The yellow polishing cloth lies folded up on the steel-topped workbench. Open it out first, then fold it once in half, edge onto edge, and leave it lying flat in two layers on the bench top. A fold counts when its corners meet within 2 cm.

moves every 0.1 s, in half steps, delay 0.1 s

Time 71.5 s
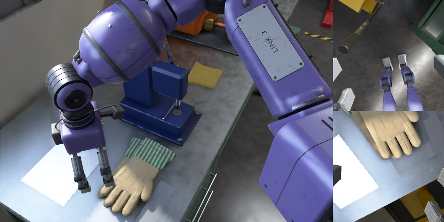C547 R455653351500600500528500404128e525557383 L451641235500600500472500596128e508580173

hold
R501500498
R502504494499498497500
R508510486497496497500
R515516478496496494500e492516505
R520518471495496492500e488526508
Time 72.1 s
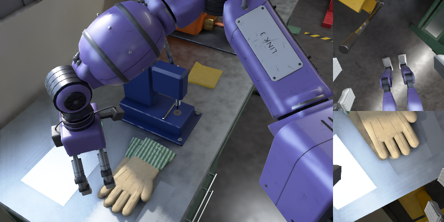C547 R456654349502600499529498404128e525558384 L451641235500600500472500596128e508580173

R524520466494494489500e489538513
R529520464494492489500e490544515
R533520464492492488500e495548519
R538516468490494487500e500556523
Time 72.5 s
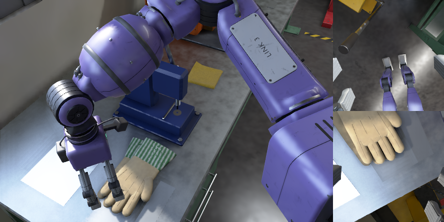C547 R462658342509599495533492406128e522566387 L451641235500600500472500596128e508580173

R540514475490496487500e506560524
R540506485492498488500e517560528
R544502498492502488500e527560530
R542496508492504493500e538554530
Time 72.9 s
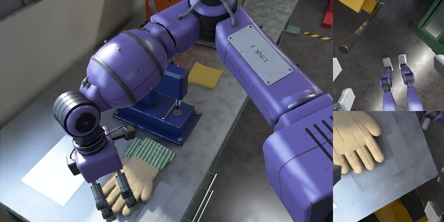C547 R470661336519598489535483408128e524579392 L451641235500600500472500596128e508580173

R541490520494506493500e545546528
R539486532496508494500e550540526
R536482540500510496500e553532523
R538480547501512496500e557524520
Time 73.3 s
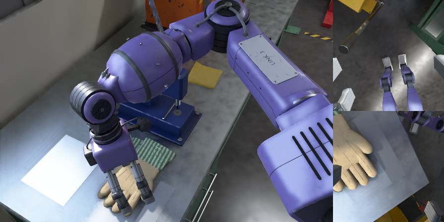C547 R480659341523596483530477407128e534590399 L451641235500600500472500596128e508580173

R536478550503512497500e557516518
R536476550505512498500e556512515
R533478547507512498500e550504511
R528480543507510498500e544502508
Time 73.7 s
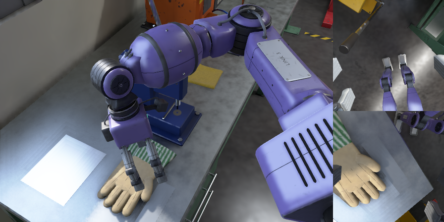C547 R488654352522596483520478405128e548595404 L451640235500600500472500596128e508580173

R522482537504508500500e535500505
R516486525504506500500e525494503
R511492515503504499500
R504496506503502499500
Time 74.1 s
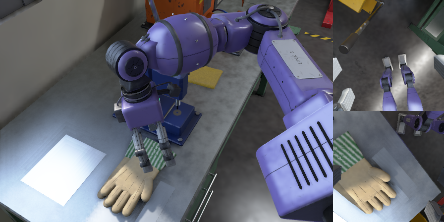C547 R493650361521597485513482403128e557596405 L451641235500600500472500596128e508580173

hold
R500500500
hold
hold
R531500508500504500500
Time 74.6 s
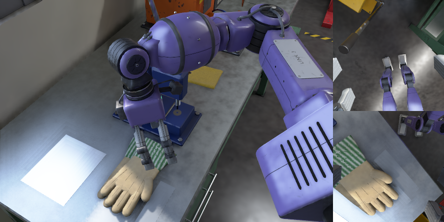C547 R494649362521597486512483402128e558596405 L451641235500600500472500596128e508580173

R581500518503510503500e593512504
R617498526505514504500e632510497
R625494527505514504500e641522486
R616498532503514503500e639528472
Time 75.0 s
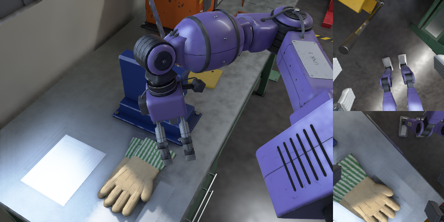C547 R509649365518597486506485401128e576598405 L451641235500600500472500596128e508580173

R607500539504514501500
R595502548504514501500e626492452
R582504560506514502500e612474449
R567506575506514502500e587486452
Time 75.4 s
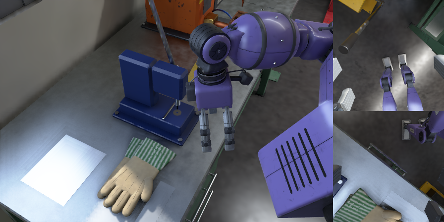C547 R533649374513598488496488401128e607602397 L451641235500600500472500596128e508580173

R552508587506514502500e560502461
R536510600506514502500e538508474
R523512612506514502500
R514516619506514502500
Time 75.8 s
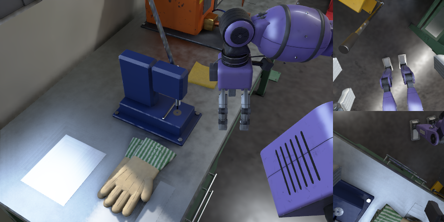C547 R545650393509599490485492401128e622601388 L451641235500600500472500596128e508579173

R511516622506514502500
R507514625507514503500
R507516625507514503500
R506516622507514503500
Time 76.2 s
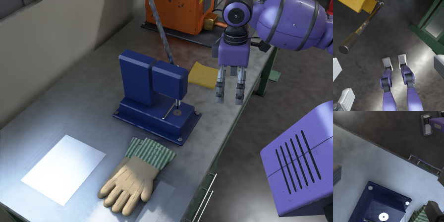C547 R549653420506599492474494404128e621602390 L451641235500600500472500596128e508579173

R506516624509514504500
R507516625509514504500
R507516625507514505500
R506514624507514505500
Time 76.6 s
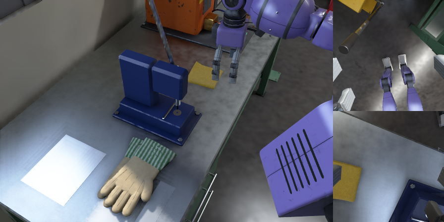C547 R551657447503600495464497407128e612602395 L451641235500600500472500596128e508579173

R506514624509514504500
R503512591508510501500
R498506540
R497500507504502500500
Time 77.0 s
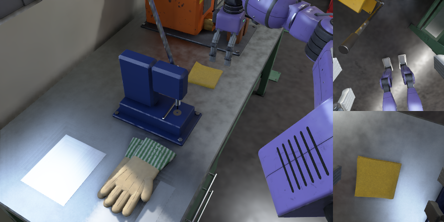C547 R553660472500600498455498411128e597602401 L451641235500600500472500596128e508579173

hold
R497500501502500501479
R491512512505498498500
R487530527511498494460
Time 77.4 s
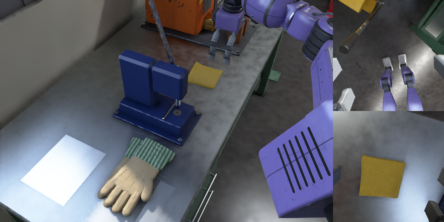C547 R553659473500600500454500411128e596602401 L451641235500600500472500596128e508579173

R484540535514500492460
R485542539516500493460
R485542539516498493469
R486542537516498493467
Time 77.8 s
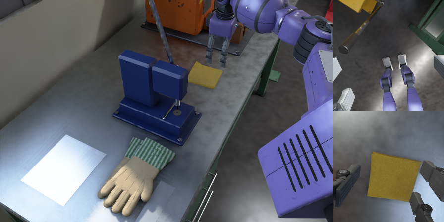C547 R550667480505599509455510411077e591605403 L451641235500600500472500596128e508579173

R486540537517498494500
R486540537518498492500
R489530528511500494500
R495512513505500498500
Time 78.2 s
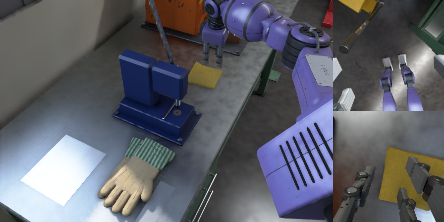C547 R547677488510597521458524413044e584610404 L451641235500600500472500596128e508579173

R499502502
hold
hold
R493522502497500501500
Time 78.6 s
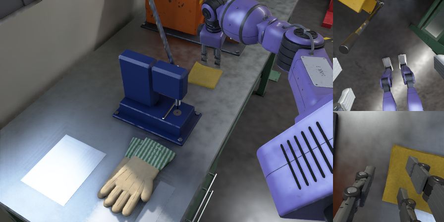C547 R546678490511597523458526413044e582611404 L451641235500600500472500596128e508579173

R484554502495498502500
R483558504495496502500
R492536503
R500514500
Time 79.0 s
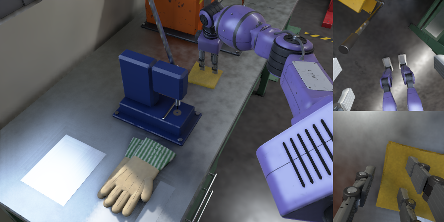C547 R544687490510597520459523412044e576616404 L451641235500600500472500596128e508579173

hold
R510502495497502501500
R523502492495502502500
R537502487492502505500
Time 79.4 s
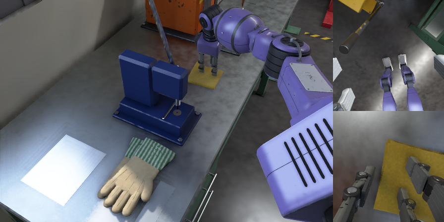C547 R544689490510598520459522412044e576617404 L451641235500600500472500596128e508579173

R548504482489504506500
R553504480489504506500
R553504480487504506500
R555506479487504506500
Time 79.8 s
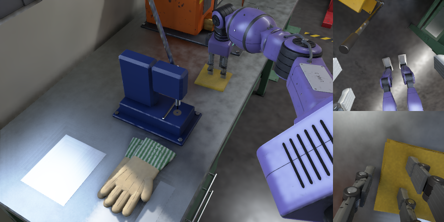C547 R554690486506599512456514411044e584617402 L451641235500600500472500596128e508579173

R553506480487504506500
R548504482489502506500
R538504485492502505500
R525502490495502502500
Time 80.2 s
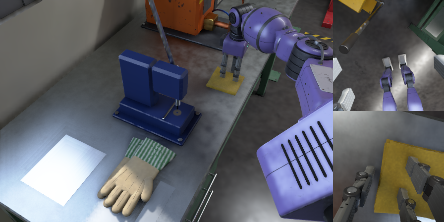C547 R566690482501600503453503412044e590617401 L451641235500600500472500596128e508579173

R510502497
hold
hold
R500502500500500500492
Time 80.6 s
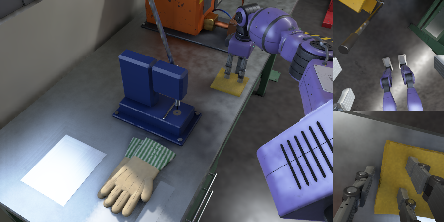C547 R569691481500600500452500412044e592617400 L451641235500600500472500596128e508579173

R499502497
R497502492500500500483
R495502492
R497502492500500500493
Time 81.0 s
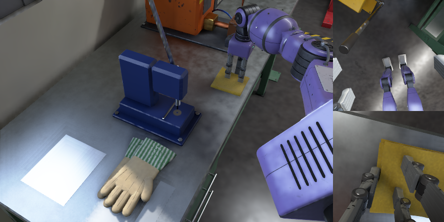C547 R568691480500600500452500412027e593617400 L451641235500600500472500596128e508579173

R496500494505500498500
R495498496510500495500
R499498497508500497500
R499500497503500499500
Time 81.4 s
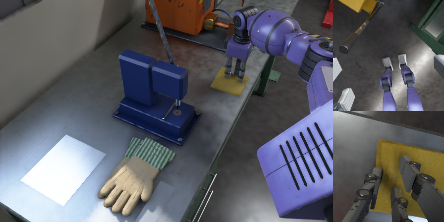C547 R568690478502600505452505412022e598617399 L451641235500600500472500596128e508579173

hold
hold
hold
R499502497503500499493
R496504494503500499490
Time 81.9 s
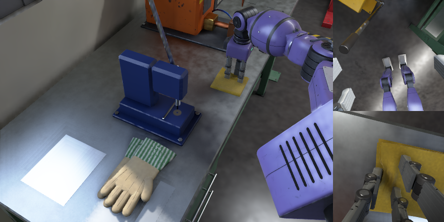C547 R568690478503600505452506412022e599617398 L451641235500600500472500596128e508579173

R497502492500500500490
R498502495495500502500
R498504495492500505491
R495502496490500505494
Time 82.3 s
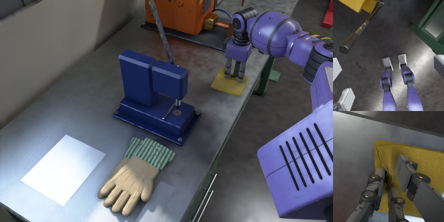C547 R567691477503600505452506412012e600618398 L451641235500600500472500596128e508579173

R497498497492500503500
R499494497497500501495
R498486493
R494478487
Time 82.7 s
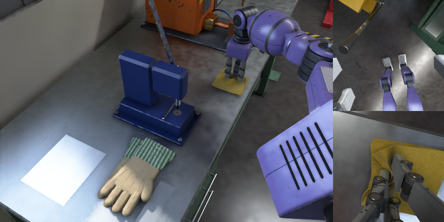C547 R566690476500600500452500412000e597618399 L451641235500600500472500596128e508579173

R490474481
R487470478
R484472475
R486476471
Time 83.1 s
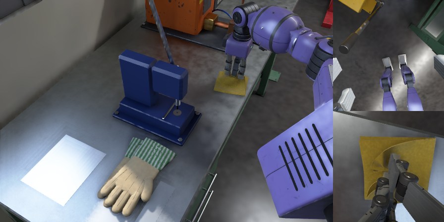C547 R564685472500600500452500412000e602615398 L451641235500600500472500596128e508579173

R487482473
R489486479
R492492488
R497498497
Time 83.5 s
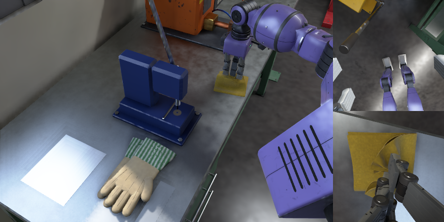C547 R561680467500600500452500412000e607613396 L451641235500600500472500596128e508579173

hold
hold
hold
hold
hold
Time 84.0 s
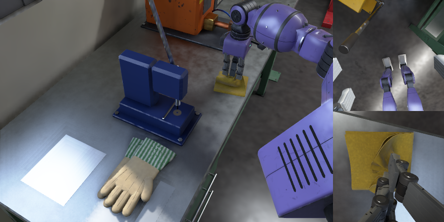C547 R561680466500600500452500412000e607613396 L451641235500600500472500596128e508579173

R492496486
R486492471
R479492460
R475496454
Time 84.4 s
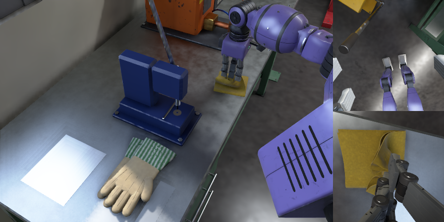C547 R559679462500600500452500412000e609613395 L451641235500600500472500596128e508579173

R471504448
R470510445499500502510
R470520445499500502507
R471528448
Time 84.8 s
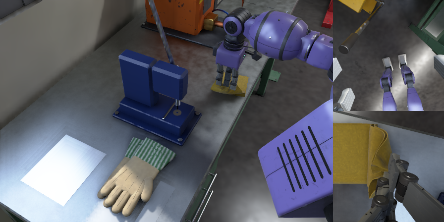C547 R552680450500600501452501412000e613614392 L451641235500600500472500596128e508579173

R474534456
R480538464
R485536473
R490532481500500500497
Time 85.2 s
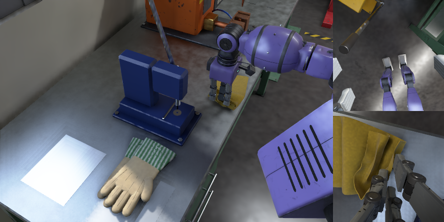C547 R547688441500600500452500412004e614619391 L451641235500600500472500596128e508579173

R491518484
R491504484498500499509
R491500484
R491500484500500500514
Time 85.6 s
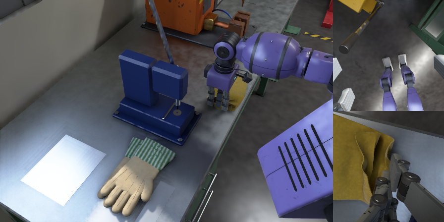C547 R545691437500600500452500412000e614621390 L451641235500600500472500596128e508579173

R491500484
R493500484500500500526
R492496486
R492492486500500500514
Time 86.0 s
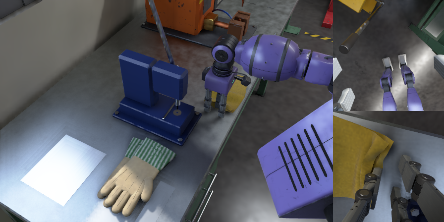C547 R543691433500600500452500412028e615621390 L451641235500600500472500596128e508579173

R492480488
R496466494500496500512
R506450513498480499500
R519442535499460497524
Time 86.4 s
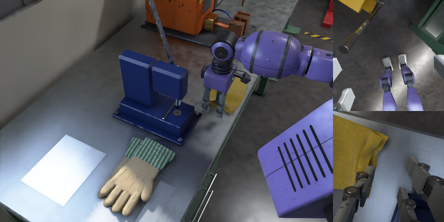C547 R542685432500600500455501411047e615619390 L451641235500600500472500596128e508579173

R531444559501436496500
R538450575502418494533
R539452582503412493500
R540450584503412493532
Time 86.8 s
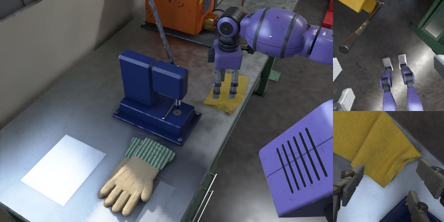C547 R549673446503600502506502400083e614609393 L451641235500600500472500596128e508579173

R541450582502412494500
R541452582502410494533
R541452582505410493500e479486511
R537454576505418493500e477496510
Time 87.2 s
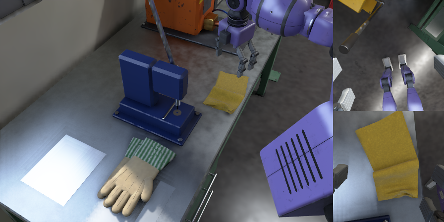C547 R558662464505600506568501427122e610600396 L451641235500600500472500596128e508579173

R523474545504450495500
R507492516503482499500
hold
hold
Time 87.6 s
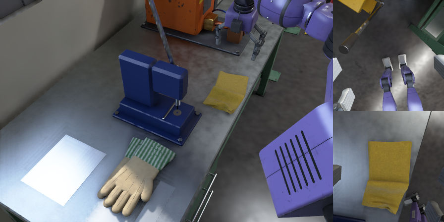C547 R562657473504600509588500452128e607599397 L451641235500600500472500596128e508580173

R500502500501502498500
hold
R496512494499520502489
R488532480499556504500
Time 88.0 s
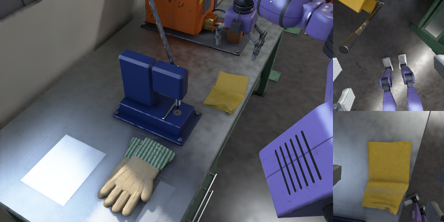C547 R562657472505599509586500450128e606599397 L451641235500600500472500596128e508580173

R483544472498580506477
R484548470500586506500
R484548468500586506468
R484548470498586506500
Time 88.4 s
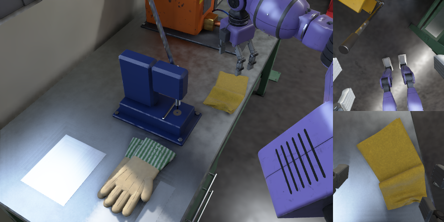C547 R559667466505600505543503410105e607605397 L451641235500600500472500596128e508580173

R484548470497586507487
R482548469497586507500
R484548470498582506488
R486550475499572504500
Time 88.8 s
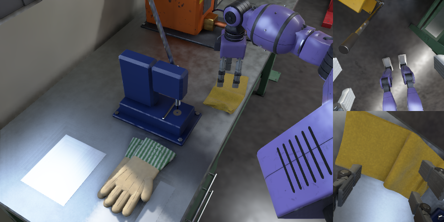C547 R555678460502600501478502403081e608614395 L451641235500600500472500596128e508580173

R489552483499550504500
R494554493499524504500
R501546498
R500530500
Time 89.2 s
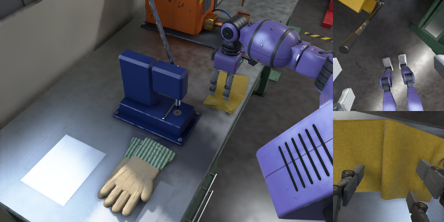C547 R553690456500600500448500414075e608623393 L451641235500600500472500596128e508580173

R495516496500500500505
R490508492500498500500
R485510488500498500516
R485512488500498500500
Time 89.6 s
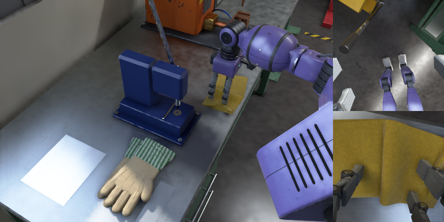C547 R552692455500600500449500414081e608625393 L451641235500600500472500596128e508580173

R487512489500496500513
R487512489
R487510489500498500509
R487512489
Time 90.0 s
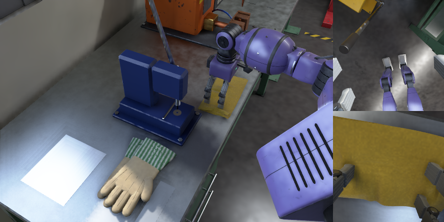C547 R549694453500600500450500413104e607626392 L451641235500600500472500596128e508580173

R490508494500498500505
hold
R498484499500498500500
R500454500500496500497
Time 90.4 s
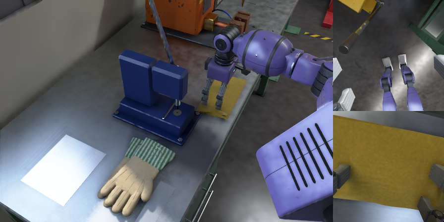C547 R547694452500600500451500413112e607627392 L451641235500600500472500596128e508580173

R507436509501480498500
R517438522500456496500
R522446532500436494506
R526452538502424494500
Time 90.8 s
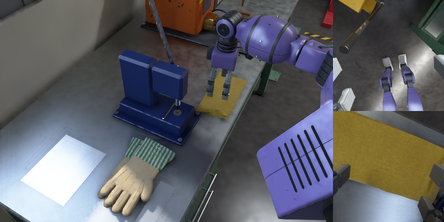C547 R550681455502600501473501404110e608619394 L451641235500600500472500596128e508580173

R529452541502418494511
R531452542502416494500
R531452542502418494505
R529454541502418494500
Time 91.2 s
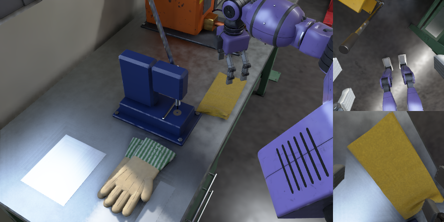C547 R556671464504600504536502407123e607609396 L451641235500600500472500596128e508580173

R529454541503416493503
R531454542503416493500
R525464531502436494500
R511484515501472498500
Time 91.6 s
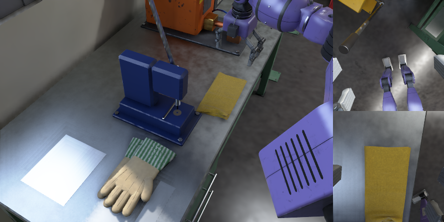C547 R563660473505600508584500446128e606601398 L451641235500600500472500596128e508580173

R501498503
hold
hold
hold
